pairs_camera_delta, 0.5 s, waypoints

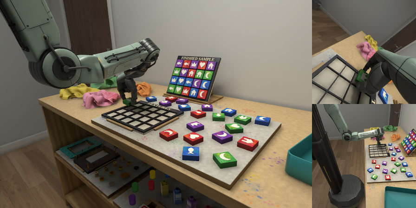R -124 -21 926, 4 89 45, -73 -29 62, 25, tips 20 25 148, 20 86 150, 8 53 80, -13 50 71. Base. Camera 348, -5 -94 -33

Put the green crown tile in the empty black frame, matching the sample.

position x=+1 y=+15 z=+6 rotation rx=+0.6 ry=-0.8 rz=-0.7 grip=-15 thumb thumb_x=+0 thumb_y=+5 thumb_z=-1 index index_x=+1 index_y=-5 index_z=-1 middle middle_x=+0 middle_y=+0 middle_z=+0 ring ring_x=+0 ring_y=+0 ring_z=+0 | base forward=+0 left=+0 turn_left=+0.0
